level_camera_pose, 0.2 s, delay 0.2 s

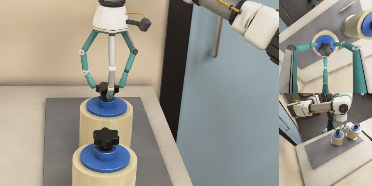R -42 465 986, 0 100 0, -78 0 -62, 64, tips 0 -39 199, 33 19 199, -33 19 199. Base. Camera 1524, 3 43 90, 100 -7 0
R489616496500600500422500438064t500500500i500500500m500500500 B500500500

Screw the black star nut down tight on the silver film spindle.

R489616496500600500418500443052t500506500i494497500m506497500
